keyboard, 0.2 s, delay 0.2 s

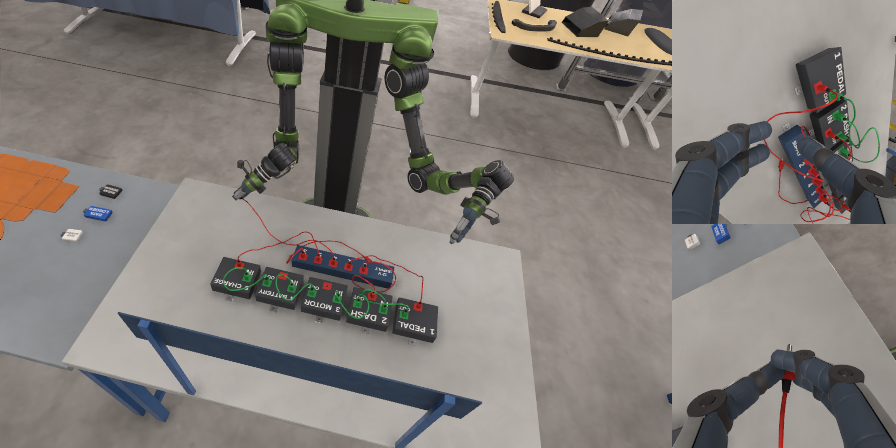R -265 1055 963, -56 81 16, 47 16 87, 0, tips 0 -8 143, 12 -2 142, -12 14 147. L 469 981 762, -31 88 -35, -56 -47 -69, 23, tips 0 21 145, 12 -19 147, -12 -20 147. Base. Camera 1203, 6 78 63, 100 -8 0

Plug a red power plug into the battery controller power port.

R> d14 r19 s21 k7 e3 l3 L> x1
